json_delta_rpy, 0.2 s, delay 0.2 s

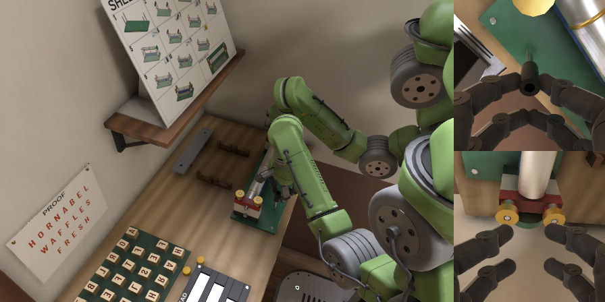R 371 -309 984, 10 -49 -87, 99 14 3, 27, tips 19 -21 146, 18 22 147, -18 21 146, -18 -21 146. L 299 -84 929, -9 -11 -99, 75 -67 1, 11, tips 18 13 146, 18 -14 146, -18 -6 143, -18 5 143. Base. Camera 253 525 1678, 25 -66 -71, -93 -37 2

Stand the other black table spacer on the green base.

{"right": {"position": {"x": 41.9, "y": 14.8, "z": -14.8}, "rotation": {"roll": 4.2, "pitch": -4.2, "yaw": 0.2}, "grip": 0.45, "thumb": {"thumb_x": 0.0, "thumb_y": -2.9, "thumb_z": 0.0}, "index": {"index_x": 0.0, "index_y": 3.6, "index_z": 0.9}, "middle": {"middle_x": 0.0, "middle_y": 2.7, "middle_z": 0.0}, "ring": {"ring_x": 0.0, "ring_y": -2.7, "ring_z": 0.0}}, "left": {"position": {"x": 0.4, "y": 0.1, "z": -2.2}, "grip": 0.00, "index": {"index_x": -1.0, "index_y": 0.1, "index_z": -0.1}}}
